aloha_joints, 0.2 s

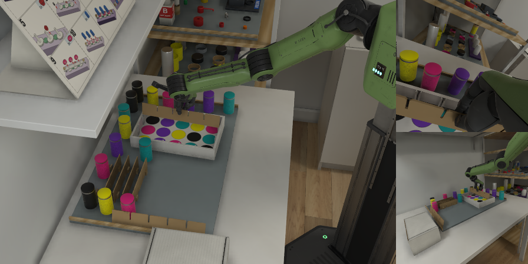R joints 28 38 44 -94 128, 394 -609 112, 10 -13 -99, -87 -49 -3, 0, tips 14 41 124, 21 54 125, 5 59 126, -10 40 66. Torso joints 837. Base. Camera 1158 640 1293, -42 -62 -66, -83 56 0
[0.486, 0.670, 0.768, -1.641, 2.242, 0.00, 0.014, 0.041, 0.124, 0.021, 0.054, 0.125, 0.005, 0.059, 0.126, -0.010, 0.040, 0.066, 0.837, 0.000, 0.000, 0.000]

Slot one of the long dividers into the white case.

[0.482, 0.667, 0.768, -1.637, 2.246, 0.00, 0.015, 0.049, 0.121, 0.021, 0.049, 0.122, 0.005, 0.057, 0.125, -0.010, 0.040, 0.066, 0.837, 0.000, 0.000, 0.000]
